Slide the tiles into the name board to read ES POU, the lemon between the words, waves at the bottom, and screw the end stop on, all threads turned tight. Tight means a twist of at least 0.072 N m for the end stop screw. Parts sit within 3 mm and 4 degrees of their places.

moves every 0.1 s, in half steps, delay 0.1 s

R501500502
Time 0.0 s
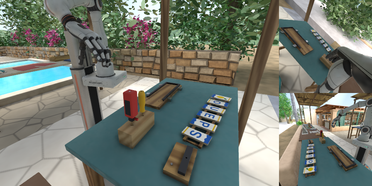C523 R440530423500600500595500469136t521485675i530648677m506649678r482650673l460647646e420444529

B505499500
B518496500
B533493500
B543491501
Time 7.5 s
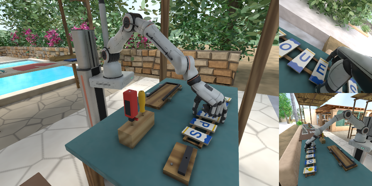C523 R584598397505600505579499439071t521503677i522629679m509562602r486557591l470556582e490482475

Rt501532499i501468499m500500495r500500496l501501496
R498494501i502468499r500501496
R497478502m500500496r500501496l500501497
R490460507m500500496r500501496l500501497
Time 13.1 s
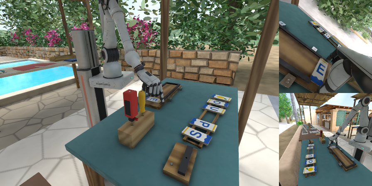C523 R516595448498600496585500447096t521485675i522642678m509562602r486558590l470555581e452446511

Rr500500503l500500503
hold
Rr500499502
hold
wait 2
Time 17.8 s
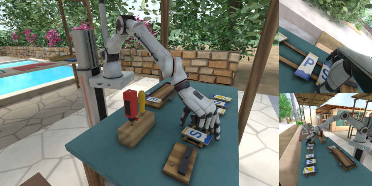C523 R560597368501600499574499433086t521494677i522640678m509561605r486557593l469555584e481486465

R497504502t500500499i500499500m500501500r500500501l501500500
Rt500506501i500494501m500500499r500500499l500500499
Rt500497499i500503499m500500501r500500501l500500501
Rt500501500i500501499
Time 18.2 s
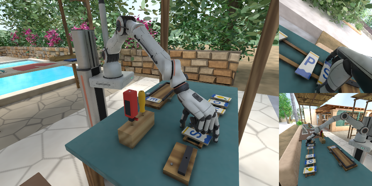C523 R560598368501600499574499433080t521497677i522635679m509562605r486557593l470555584e481486464

Rt500506499i500496499
Rt500511500i500490500
Rt500506500i500493500
Rt500506501i500493501m500500499r500500498l500500499
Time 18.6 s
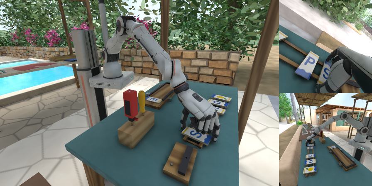C523 R560598368501600499574499433072t522503677i522631678m509562605r486557594l470555585e481486464

Rt500518501i500482501m500500496r500500496l501501496
Rt501530500i501470500m500500495r500500496
Rt501532499i501469500m500500495r500500496l501501496
R499494503t501532498i502468499m500500495r500500496l501501496
R499480503m500500496r500500496
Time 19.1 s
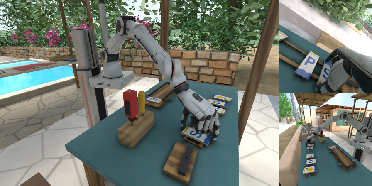C523 R560598368501600499574499433070t521505677i521629678m509562600r486557589l470556580e481486464

R497462507500504500500m500500496r500501496l500501497
R490446518504518502500m500500496r500501496l500501497
R484440530509532503500m500500496r500501496l500501497
R481446536512540504500i502468499m500500496r499501496l500501497
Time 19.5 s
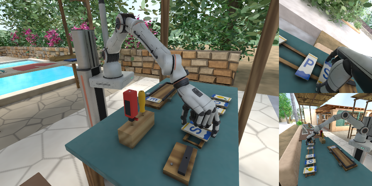C523 R559590370501600501567500426070t521505677i521629678m509562594r486558584l470558576e480479469

R479460537512544504500m500501496l500501497
R477468541512548504500r499502498
R472468549514554503500
R469470556517560501500m500501499r500502499
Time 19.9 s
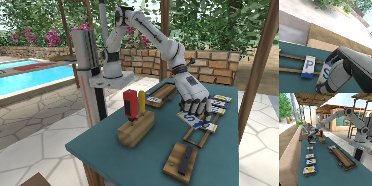C523 R554582379503599510539508408070t521505677i522629678m509563590r486559581l469559573e478470478

R464474559516566499500
R460480559513570498500
R455484563509572499500
R452490565506574498500
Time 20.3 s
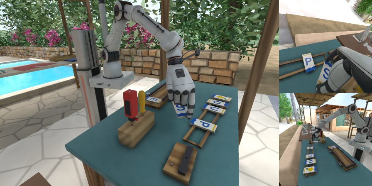C523 R547577392514598517491518402070t521505677i522629678m509564589r486560580l469559572e476462487

R450496563503574501500
R450502563499574503500
R450506563498574504500
R449508562497574507500
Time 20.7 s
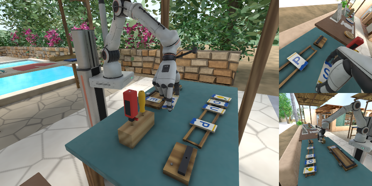C523 R537576405523597507441520422071t521505677i522629678m509564589r486560580l469559572e474458495

R448510560497574509500
R450516559497572509500
R452520558498574511500
R453518557500574514500
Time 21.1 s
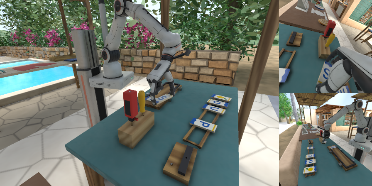C523 R526579416519598491408514464070t521505677i522629678m509564589r486560580l469559572e477458496

R452518555502574513500
R451520553503572512500
R451522553506572513500
R453526552508572512500
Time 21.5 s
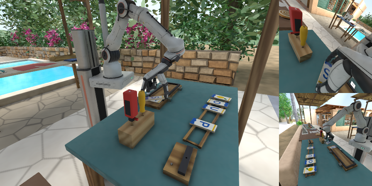C523 R516583427503599484402506518071t521505677i522629678m509564589r486560580l469559572e482463492

R460532541507560510500
R471536529504542507500
R484526515505524504500
R493510507
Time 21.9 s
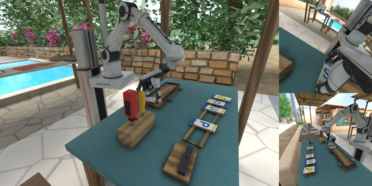C523 R508590435491599488416499554071t521505677i522629678m509564589r486560580l469559572e484467487

hold
hold
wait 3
R497498499
hold
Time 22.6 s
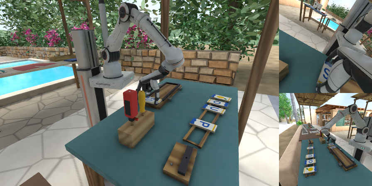C523 R508591436491599490417498555071t521505677i522629678m509564589r486560580l469559572e484468486

hold
hold
R502502499
R505506497499498498500
R504510499
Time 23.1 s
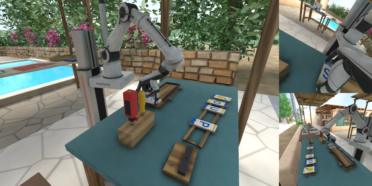C523 R508591435491599489417498555071t521505677i522629678m509564589r486560580l469559572e484468486

R504510507
R511506521
R520502535
R523500540
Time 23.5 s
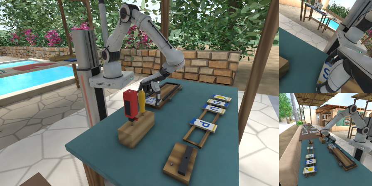C523 R510594438492599489416499555071t521505677i522629678m509564589r486560580l469559572e486469487

R522500538
R517502530
R510504522
R506502517
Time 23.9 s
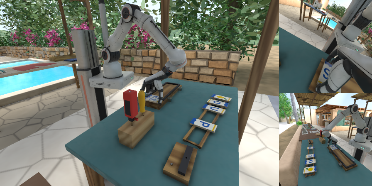C523 R515594445491599489416499555071t521505677i522629678m509564589r486560580l469559572e488468490

R508500516502500499500
R505498511
hold
R498498501
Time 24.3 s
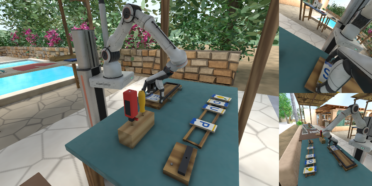C523 R516595447492599489416499555071t521505677i522629678m509564589r486560580l469559572e488468490

hold
Rt502524500i501476500r500501499
Rt500508501i500492501
Rt500499500i500501500r500499500
Rt500499500r500499500
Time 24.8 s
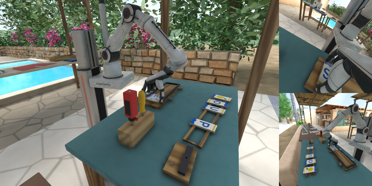C523 R516595447492599489416499555073t521503677i521631678m509564589r486560580l469559572e488468490

Rt500499500i500502500
Rt500498500i500502500
Rt500494500i500506500m500499503r500500502l500499502
Rt500488500i500511500m500499508r500499502l501496504
Rt500486499i500514498m500497510r500498508l501498507
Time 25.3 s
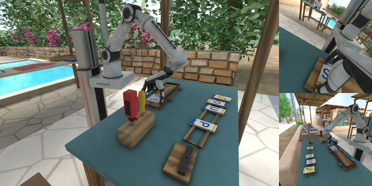C523 R516595447492599489416499555080t521498677i521636678m509563591r486560581l469558573e488468490

Rt500489498m500499510l501499505
Rm500500508l500500504
Rr500500503l500500502
Rm500501503r500500503l500500502
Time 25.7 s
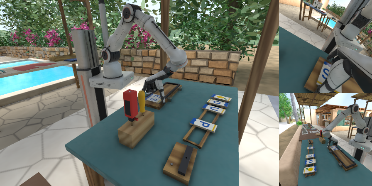C523 R516595447492599489416499555099t521485675i521648676m509561603r486558588l469556580e488468490

Rm500500502l501500502
Rr500500503l501500502
Rr499500503l500500503
Rl500500502
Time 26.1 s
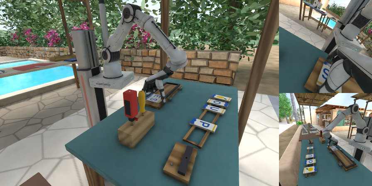C523 R516595447492599489416499555099t521485675i521648676m509562605r486558592l470556583e488468490

Rl500499502
hold
hold
Rl501500500
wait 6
R498496501
R498494501
R498492501
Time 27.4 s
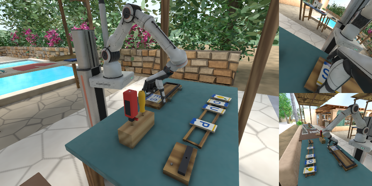C523 R516594447492599489416499555099t521485675i521648676m509562605r485557593l470555585e488468491

R498490501
R498484501
R501478502500498500500
R518474502500484500500
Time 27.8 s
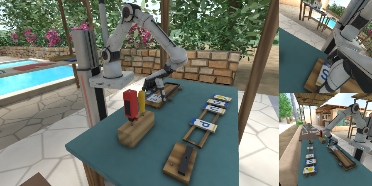C523 R517591447492599489416499554099t521485675i521648676m509562605r485557593l470555585e487467491

R540474503500468500500
R564480503500450500500
R583488503500434500500
R591494505500428500500
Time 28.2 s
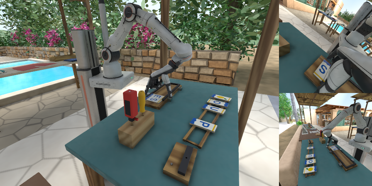C523 R530587447496599488402499521099t521485675i521648676m509562606r485557593l470555585e492467497

R593496504500428500500
R590498503500428500500
R593498504501426497500
R593496504501426497500
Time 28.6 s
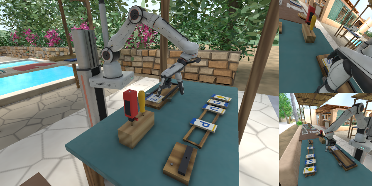C523 R550587448502599489405498468099t521485675i521648676m509562606r485557593l470555585e498470504

R592496502499426498500
R592498502499428498500
R594498501502428499500
R594496501502426499500
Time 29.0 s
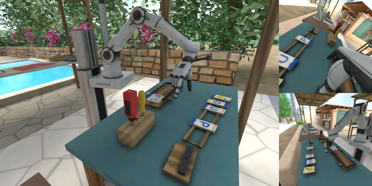C523 R571587449506600493436498423099t521485675i521648676m509562606r485557593l470555585e500470509

R594496501501426497500
R591496500501428497500
R593496499501428497500
R594496501501428497500
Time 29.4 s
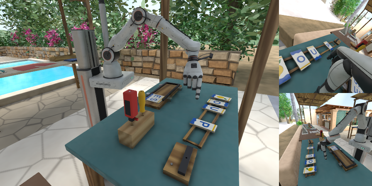C523 R592586449507600498485499401099t521485675i521648676m509562606r485557593l470555585e501471510

R595496500501426497500
R594496501499426496500
R591496500499428496500
R583498499501436497500
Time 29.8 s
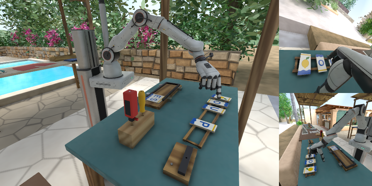C523 R612586450505600502539500408099t521485675i521648676m509562606r485557593l470555585e504475507

R574500500502442496500
R561504498501452494500
R548512497500464493500
R531516496501476494500
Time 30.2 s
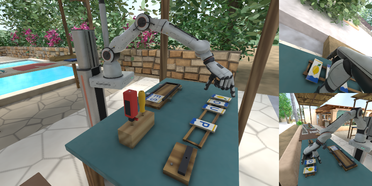C523 R626588450504600504570500428099t521485675i521648676m509562606r485557593l470555585e508482502

hold
R501498497
hold
hold
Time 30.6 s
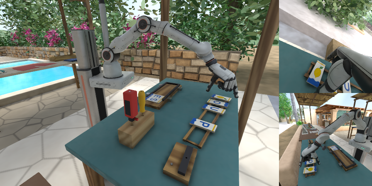C523 R628589450505600504573499432099t521485675i521648676m509562606r485557593l470555585e509484501

R498522501t500509502i500497501
R497544502501498497500i500496501
R497548502t500508501i500496501
R498530501i500496501
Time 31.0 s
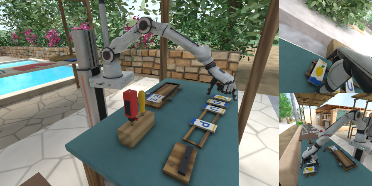C523 R628596450506600505574499432088t521493677i522644678m509562606r485557593l470555585e510486500

R500512500t500501500i500495501
Rt500509502i500487503m500500497r500500498l500501498
R497500499t500502500i500498500m500501500r501500500l500501500
Rt500507501i500495501m500500498r500500498l500500498
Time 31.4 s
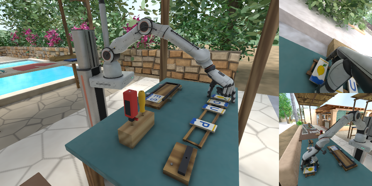C523 R628598450506600505574499432078t521499678i522634680m509562604r486558592l470556583e511487500

R498498501t500496499i500505498m500500502r500500501l501500501
Rt500502499i500497499
Rt500507499i500493499
Rt500509500i500489500
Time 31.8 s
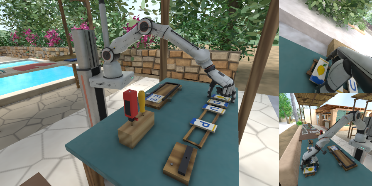C523 R628598450506600505573498432075t521501677i522633678m509562606r486558593l470556584e511487500

Rt500504501i500495501m500500499
Rt500515501i500485501m500500496r500500497l500500497
Rt501528500i501473501m500499495r500500496
Rt502532499i502469500m500500495r500500496l501500496
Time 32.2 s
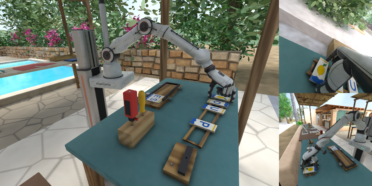C523 R628598450506600505573499432070t521504677i521629679m509562602r486557591l470556582e511487500

R497496499t501532499i502468499m500500495r500500496l501501496
R497480499m500500496r500500496
R490460499m500500496r500501496l501501497
R461446495498492501500m500500496r500501496l500501497
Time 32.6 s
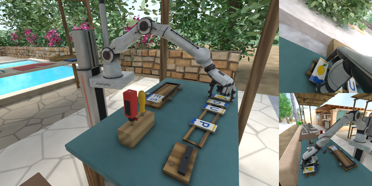C523 R628595450507600505573498432070t521504677i521629679m509562597r486558586l470557578e509485500

R427446490498486504500m500500496r500501496l500501497
R404460484498482504500m500500496r500501496l500501497
R394480483498480504500m500501496r500501496l500501497
R393496486499480506500
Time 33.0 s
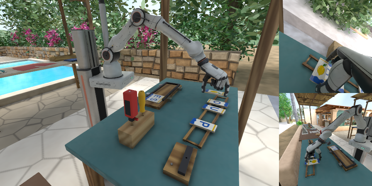C523 R609586447504600502581498442070t521504677i521629679m509562592r486559581l469558574e497470500

R399498487499480506500m500502498r499502498l500501498
R406500487498482504500
R410500487499486503500
R413500487501488504500
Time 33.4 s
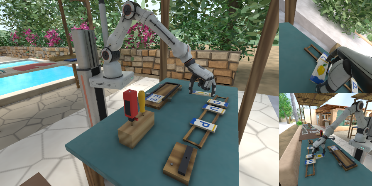C523 R589587445502600500588498452071t521504677i521629679m509564590r486560580l469559572e485461500

R410498487499490503500
R404498488499490503500
R397500488499492503500
R390500485499496503500
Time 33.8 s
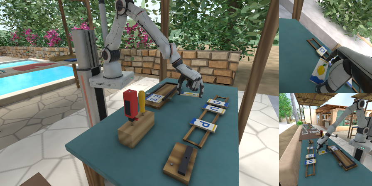C523 R569586442501600498591498458071t521504677i521629679m509564590r486560580l469559572e474455501

R388502485498500501500
R388502485497502502500
R387504488498504504500
R387502488499508503500
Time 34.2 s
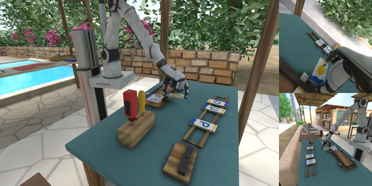C523 R545586439500600496590498457071t521504677i521629679m509564590r486560580l469559572e462450505

R384504487499510503500
R386504486498512504500
R390510488498512504500
R390514488499512503500
